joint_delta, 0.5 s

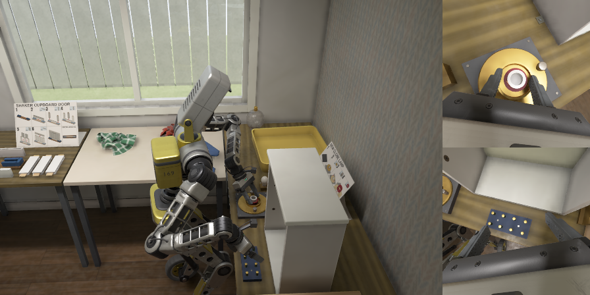R joints -50 23 80 138 -91 92 -31, 187 -437 161, 55 15 -82, 26 -97 0, 110. L joints 73 23 -108 126 -153 64 70, 328 -50 51, 40 -46 -79, -76 -65 0, 54. Torso joints 350. Base. Camera -136 -1310 1231, 20 81 -55, 97 -24 -1

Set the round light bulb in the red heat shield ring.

R500501502500501501502500 L583523539521677528483501 B500500500
